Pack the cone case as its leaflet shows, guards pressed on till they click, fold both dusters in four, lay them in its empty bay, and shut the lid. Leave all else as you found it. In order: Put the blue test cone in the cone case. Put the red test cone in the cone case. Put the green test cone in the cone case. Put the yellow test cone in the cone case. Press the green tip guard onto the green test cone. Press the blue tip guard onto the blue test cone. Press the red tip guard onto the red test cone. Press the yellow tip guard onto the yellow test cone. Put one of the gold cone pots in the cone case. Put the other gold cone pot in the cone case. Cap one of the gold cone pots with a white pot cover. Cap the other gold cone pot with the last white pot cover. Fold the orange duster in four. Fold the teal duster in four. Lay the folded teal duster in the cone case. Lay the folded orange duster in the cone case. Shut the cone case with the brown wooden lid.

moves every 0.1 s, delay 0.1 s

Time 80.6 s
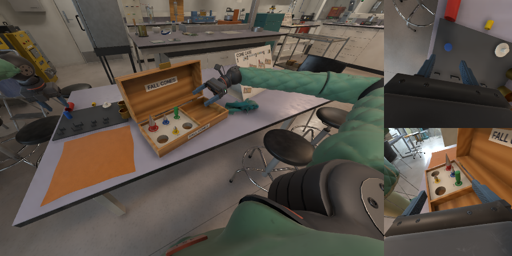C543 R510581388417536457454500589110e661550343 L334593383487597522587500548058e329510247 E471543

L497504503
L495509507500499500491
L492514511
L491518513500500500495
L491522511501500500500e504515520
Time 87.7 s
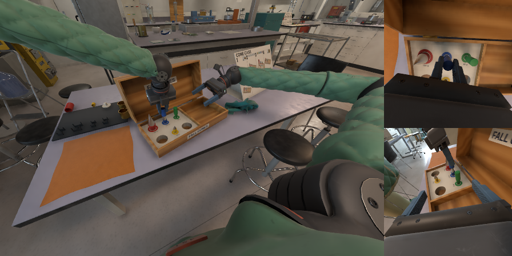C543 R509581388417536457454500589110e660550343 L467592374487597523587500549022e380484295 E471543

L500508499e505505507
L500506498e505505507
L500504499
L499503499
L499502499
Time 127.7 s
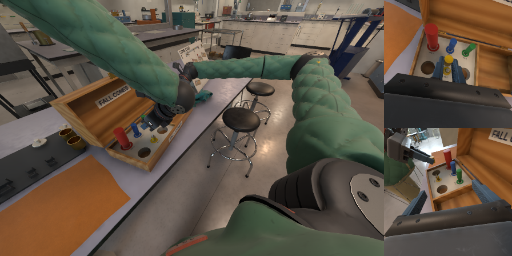C543 R471581384446536424418500557110e616541379 L458585342429564528537500593019e423457292 E471543

L502526502502500504500
L498518499
L499507498
hold
hold
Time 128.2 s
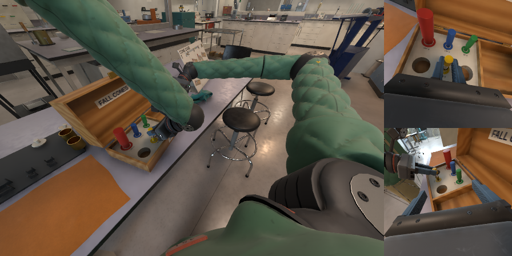C543 R471581384446536424418500557110e616541379 L459593343424558530537500593019e428462298 E471543

hold
hold
L500502499
L501504498e494514512
L501505498e488518514
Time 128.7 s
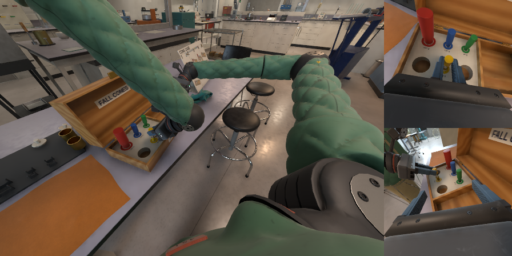C543 R471581384446536424418500557110e616541379 L460594343424558530537500593019e427463299 E471543

L500505498e487519514
L499505498e493515511
L500504498e499511508
L500504499
L500504499
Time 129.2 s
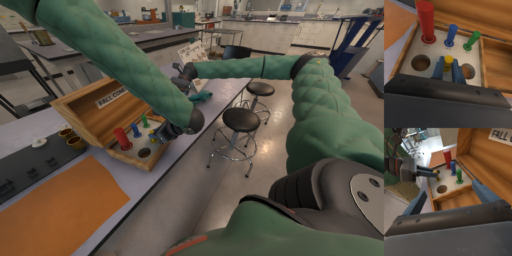C543 R471581384446536424418500557110e616541379 L460597343424558530537500593019e424468302 E471543

L499504499
L499504499
L500503499
L500502499
L499503499
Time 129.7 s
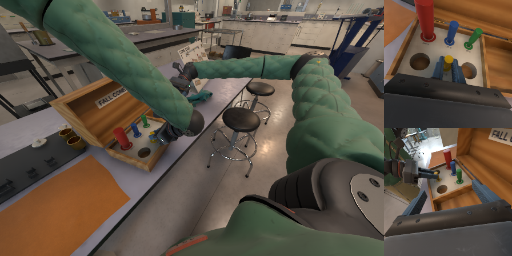C543 R471581384446536424418500557110e616541379 L460599343424558530537500593019e425469304 E471543

L498504499
L498505499
L498505499
hold
hold
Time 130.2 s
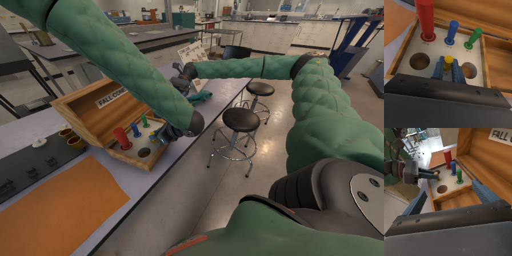C543 R471581385446536424418500557110e616541379 L460599343424557530537500593019e425470305 E471543

L498504499
L498503499
L498501499
L499500499
L499499499
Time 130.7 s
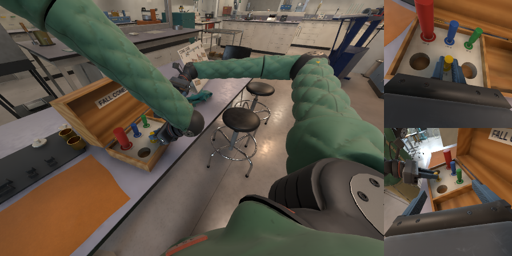C543 R471581384446536424418500557110e616541379 L460599343424558530537500593019e424469304 E471543

L499497498
L500496498
L501495498
hold
hold
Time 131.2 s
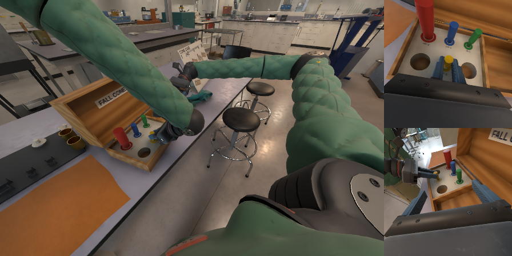C543 R471581384446536424418500557110e616541379 L460598343425559530537500593019e424469303 E471543

hold
L499500499
L499501499
L500501499
L500501499500500500510
hold
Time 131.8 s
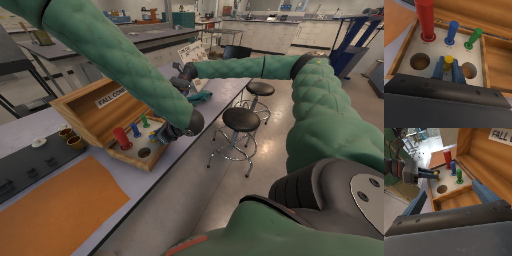C543 R471581384446536424418500557110e616541379 L460599343425558530537500593019e424469304 E471543

L500500499500500500521
hold
hold
hold
L499496498
L500486498
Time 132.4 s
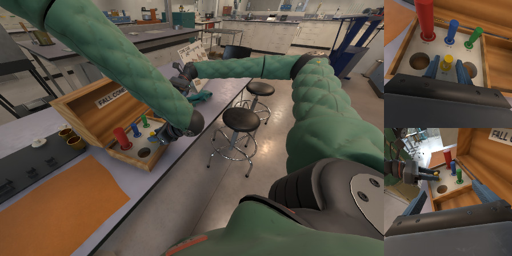C543 R471581384446536424418500557110e616541379 L460599343424558530537501593040e424469304 E471543

L501475498
L502469497
L502471497e498486487
L501481498e500492493
hold
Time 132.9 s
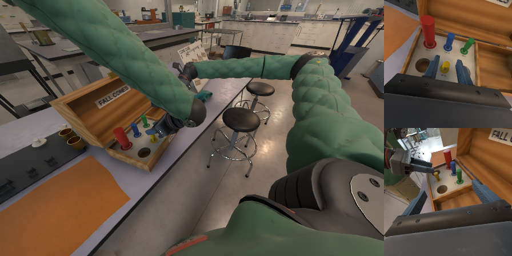C543 R471581384446536424418500557110e616541379 L461587342425559530537500593040e422462297 E471543

hold
hold
hold
L500498498
hold
L499498498
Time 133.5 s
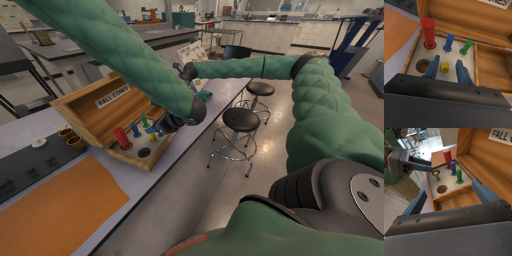C543 R471581384446536424418500557110e616541379 L461587342424558530537501593040e422462296 E471543

L499498498
hold
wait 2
B500500501
R501498499 L501499499501501500500 B499499502
R502498500500501500500 L501499500 B499497504
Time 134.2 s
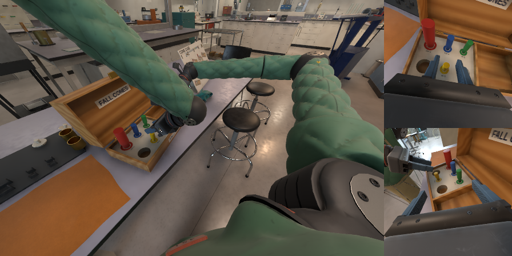C543 R471581384446536424418500557110e616541379 L461587342425558530537501593040e422461296 E471543

R504498500500502500500 L502499500500501500500 B499496506
R505499500500502500500 L502499501500502500500 B498495508
R505499500500502500500 L502499501500502500500 B497494510
R505498500500502500500 L502498501500502500500 B497493512
R507498501500502500500 L503498502500503500500 B497492513
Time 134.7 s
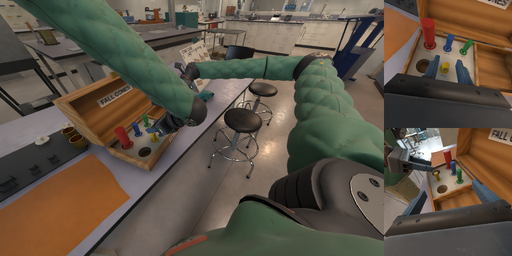C543 R474581385444536425420500560110e619542377 L462587343425558532540500592040e422462296 E471543

R508499502500503500500 L503499503500503500500 B497491514
R509499502501504500500 L504499503500503500500 B497490516
R509499501501504500500 L505499503500504500500 B496489518
R509498501500503500500 L505498503501504500500 B495488519
R511498501500504500500e509500494 L505498503501504500500 B495488520
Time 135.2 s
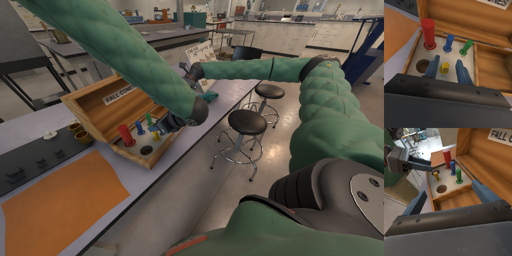C543 R478581386440536429424500565110e625543374 L464587345427558536545501589040e423462296 E471543

R511498501500504500500 L505499504500504500500 B495487521
R512498501500504500500 L505499504500505500500 B495486523
R512499501500504500500 L506499504500505500500 B495485524
R513499501500505500500 L507499504500505500500 B495485524
R514498501500505499500 L506499504500505500500 B494485525
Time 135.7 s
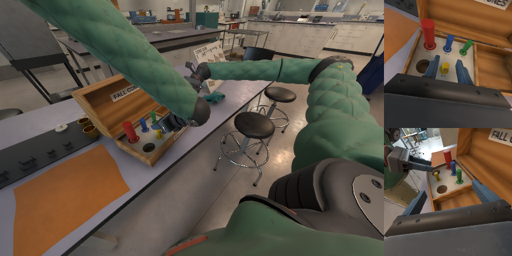C543 R484581388435536433428500570110e632544370 L467586348430558542552500585040e424462297 E471543

R514498501500505499500 L506498504500505500500 B494485525
R513498500500505500500 L506498503500505500500 B494485525
R513499500500505500500 L507499504500505499500 B494484526
R514499500500505500500 L508499504500505499500e505503505 B494484526
R514498500501505500500 L507499504501505500500 B494484526
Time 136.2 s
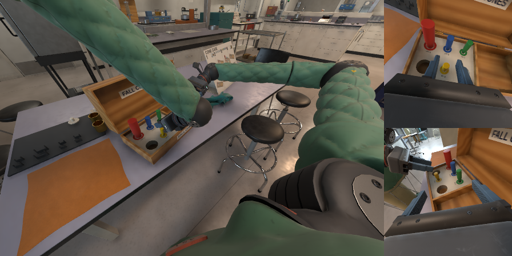C543 R491581389429536439435501576110e641545364 L470587350435559548559500580040e424462297 E471543

R515498500501505500500 L508498504501505500500 B494484526
R514498499500505500500 L507499503500505500500 B494484526
R513498499500505500500 L507498503500505500500 B495485525
R513499499500505500500 L507499502500505500500 B495486524
R512499498500505500500 L507499502500505500500 B495486523
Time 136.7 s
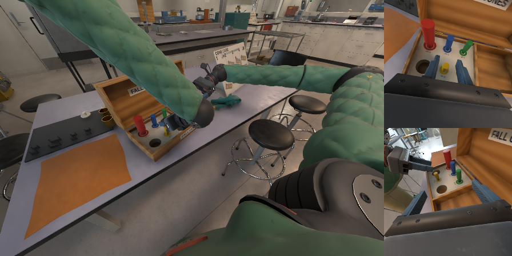C543 R498581389424536446442500582110e649548356 L474587353439558554566500575040e425462297 E471543

R512498498500504500500 L507499502500505500500 B495486522
R512498498500504500500 L507498502500504500500 B495486522
R512498498500504500500 L506499502500504500500 B495487521
R511499498500504500500 L506499502500504500500 B495488519
R509498498500504500500 L505499501500504500500 B495489518
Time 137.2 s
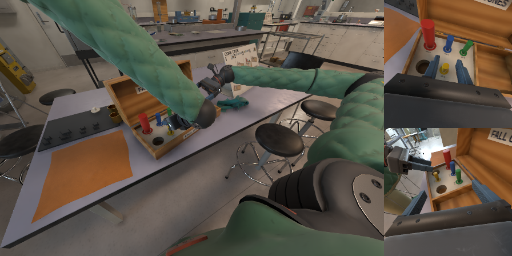C543 R504581389420536452449500586110e655550349 L477587355443558558572501569040e426463298 E471543

R508498498500503500500 L505498501500503500500 B496490517
R508498497500503500500 L504498500501503500500 B497490516
R507499498500503500500 L504499501501503499500 B497491514
R507499498 L504499501 B497493513
R505498497501502500500 L503498500500502500500e504502502 B497494510
